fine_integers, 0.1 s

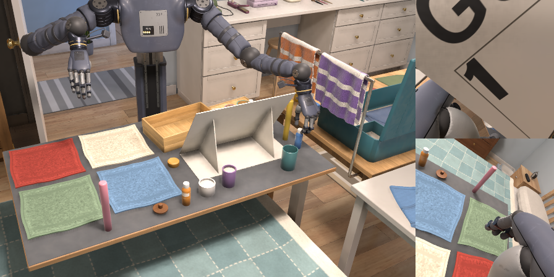R 540 -300 293, 0 0 -100, 100 0 0, 96, tips 15 -12 123, 21 106 124, 4 106 125, -13 107 122, -28 104 102. L 644 521 101, -19 -4 -98, -96 -21 19, 38, tips 15 -20 124, 24 -73 125, 7 -73 125, -10 -40 66, -21 -40 59. Base. Camera 2054 -226 1004, -82 21 -53, 23 97 3
54002,-30005,29265,22199,22219,34,9600,1496,-1205,12306,2111,10565,12424,395,10633,12532,-1254,10669,12163,-2815,10436,10223,64364,52143,10122,23227,-18749,-1802,3796,1507,-2025,12428,2357,-7325,12541,652,-7317,12546,-1013,-4046,6578,-2116,-3956,5893,0,0,0

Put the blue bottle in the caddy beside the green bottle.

53995,-30021,29264,22200,22218,34,9600,1492,-1200,12307,2112,10562,12425,393,10631,12533,-1256,10666,12164,-2816,10434,10224,64381,52146,9103,23240,-18757,-1799,3796,1517,-2075,12425,2364,-7414,12539,653,-7307,12545,-1016,-4045,6574,-2086,-3959,5907,0,2,-2
